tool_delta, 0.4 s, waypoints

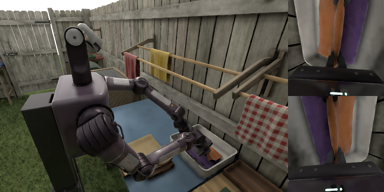R 381 742 692, 46 85 26, 75 -53 40, 11. L 315 743 812, 47 85 25, -75 53 -40, 10. Base. Camera 811, 0 44 90, 100 1 0

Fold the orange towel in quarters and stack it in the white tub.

R499487508508500500497 L499513507492500500498 B500500500
